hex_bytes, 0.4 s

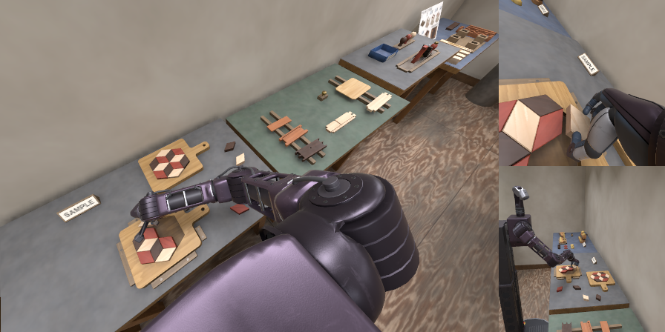R -366 651 180, -3 100 -7, -93 0 37, 21, tips 14 16 91, 14 62 92, 5 38 52, -8 35 47, -18 35 43. Base. Head -40 57. Camera 704, 0 84 54, 100 0 0

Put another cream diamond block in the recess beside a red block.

7FD7F58017FC80581CEC4800800800800800800800800800800800800800800800800800800800800
